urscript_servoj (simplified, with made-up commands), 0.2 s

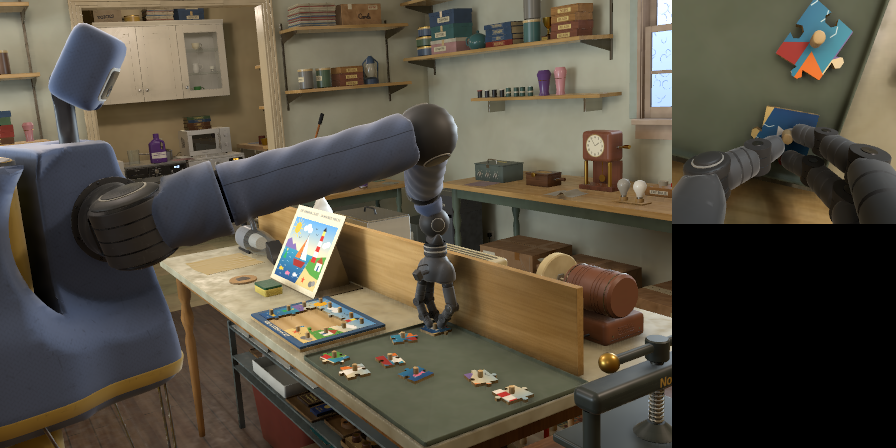R joints 104 26 -123 85 -65 15 57, 877 -177 33, 0 1 -100, -2 100 1, 1, tips 0 -11 176, 15 17 178, -15 8 178. Torso joints 641. Base. Camera -372 -1386 656, 60 78 -20, 78 -62 -8
servoj([1.8218, 0.4497, -2.1381, 1.4764, -1.1285, 0.2699, 1.0026])
rq_move(253)
set_thumb([0.000, -0.011, 0.176])
set_index([0.015, 0.017, 0.178])
set_middle([-0.015, 0.008, 0.178])
set_torso([0.641])
set_base([0.000, 0.000, 0.0000])

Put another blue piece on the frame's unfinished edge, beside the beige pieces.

servoj([1.8213, 0.4515, -2.1373, 1.4793, -1.1274, 0.2691, 1.0036])
rq_move(255)
set_thumb([0.000, -0.007, 0.175])
set_index([0.015, 0.011, 0.176])
set_middle([-0.015, 0.005, 0.176])
set_base([0.000, 0.000, 0.0001])
